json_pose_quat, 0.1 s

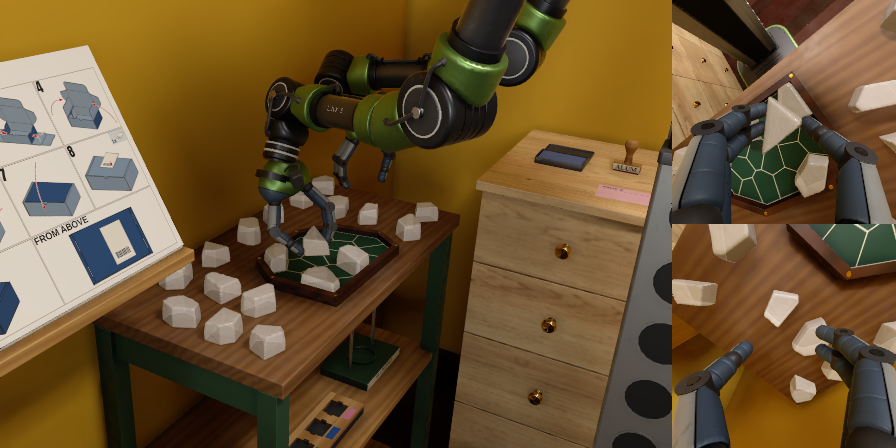R 520 -229 87, 0 0 -100, 60 80 0, 69, tips 0 -44 145, 12 42 147, -12 43 147. L 450 99 92, -49 -2 -87, 57 75 -34, 34, tips 0 26 145, 12 -25 146, -12 -25 147. Base. Camera -119 1072 641, 43 -80 -42, -87 -49 4
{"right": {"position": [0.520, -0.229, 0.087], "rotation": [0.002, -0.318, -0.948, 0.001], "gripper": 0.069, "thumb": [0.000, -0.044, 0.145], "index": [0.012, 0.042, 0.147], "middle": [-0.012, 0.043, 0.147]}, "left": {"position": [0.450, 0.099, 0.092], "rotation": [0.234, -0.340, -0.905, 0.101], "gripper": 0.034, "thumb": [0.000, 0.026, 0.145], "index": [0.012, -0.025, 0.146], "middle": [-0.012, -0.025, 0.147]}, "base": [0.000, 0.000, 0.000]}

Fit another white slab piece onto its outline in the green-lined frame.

{"right": {"gripper": 0.070, "thumb": [0.000, -0.043, 0.145]}, "left": {"position": [0.427, 0.079, 0.090], "rotation": [0.254, -0.582, -0.772, 0.027], "gripper": 0.019, "thumb": [0.000, 0.017, 0.142], "index": [0.012, -0.017, 0.145], "middle": [-0.012, -0.017, 0.145]}}
